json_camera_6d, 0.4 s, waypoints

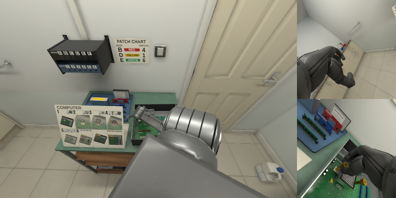R -71 131 838, -2 68 73, -8 -73 68, 11, tips 13 27 105, 20 51 105, 6 50 105, -8 34 48, -18 34 44. L -564 350 211, -40 53 74, 71 69 -12, 28, tips 13 -11 91, 13 -67 92, 5 -36 62, -8 -34 55, -18 -33 50. Base. Head -60 46. Camera 773, 0 -70 -72
{"right": {"position": [-0.071, 0.131, 0.838], "rotation": [-0.997, 0.041, -0.067, -0.075, -0.731, 0.678], "gripper": 0.011, "thumb": [0.013, 0.027, 0.105], "index": [0.020, 0.051, 0.105], "middle": [0.006, 0.050, 0.105], "ring": [-0.008, 0.034, 0.048], "little": [-0.018, 0.034, 0.044]}, "left": {"position": [-0.564, 0.350, 0.211], "rotation": [0.579, -0.482, 0.658, 0.710, 0.694, -0.117], "gripper": 0.028, "thumb": [0.013, -0.011, 0.091], "index": [0.013, -0.067, 0.092], "middle": [0.005, -0.036, 0.062], "ring": [-0.008, -0.034, 0.055], "little": [-0.018, -0.033, 0.050]}, "base": [0.000, 0.000, 0.000], "head": [-1.051, 0.799]}

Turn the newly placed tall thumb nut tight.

{"right": {"position": [-0.071, 0.131, 0.837], "rotation": [-0.995, 0.060, -0.084, -0.101, -0.724, 0.683], "gripper": 0.010, "thumb": [0.013, 0.026, 0.105], "index": [0.020, 0.052, 0.105], "middle": [0.005, 0.051, 0.105], "ring": [-0.008, 0.033, 0.049], "little": [-0.018, 0.034, 0.044]}, "left": {"position": [-0.564, 0.350, 0.211], "rotation": [0.579, -0.481, 0.658, 0.710, 0.694, -0.118], "gripper": 0.029, "thumb": [0.013, -0.011, 0.091], "index": [0.013, -0.067, 0.092], "middle": [0.005, -0.036, 0.062], "ring": [-0.008, -0.034, 0.055], "little": [-0.018, -0.033, 0.050]}, "base": [0.000, 0.000, 0.000], "head": [-1.049, 0.799]}
